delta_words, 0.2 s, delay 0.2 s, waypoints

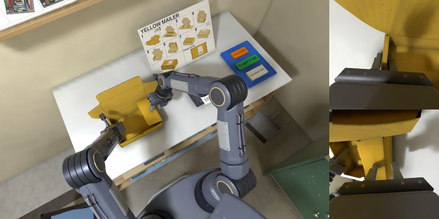R -81 986 439, -31 94 -16, 82 35 45, 40. L -304 1054 354, -26 87 43, 87 1 50, 18. Base. Camera 1078, -3 92 40, 100 3 0

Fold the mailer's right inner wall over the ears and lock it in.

R left 21 down 35 away 6 tipaway 20 cw 4 tipright 4 open 1 L left 1 down 9 away 4 tipaway 1 tipleft 2 B500501500
